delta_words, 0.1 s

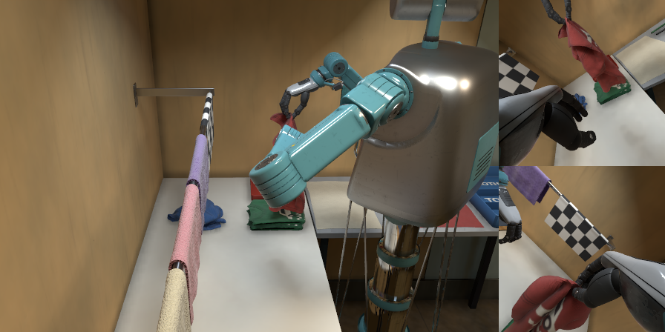R 146 531 1454, -21 98 -1, -97 -21 -8, 1, tips 16 42 122, 21 58 124, 4 57 124. L 88 664 1188, 0 100 -1, 34 -1 -94, 30, tips 15 -24 124, 21 -69 125, 4 -70 125. Base. Camera 986, 0 45 89, 100 0 0

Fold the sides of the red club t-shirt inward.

R right 7 up 2 near 19 ccw 7 close 1t501509497i500493498m500497499 L right 0 close 1t500500500i500501500 B500500500
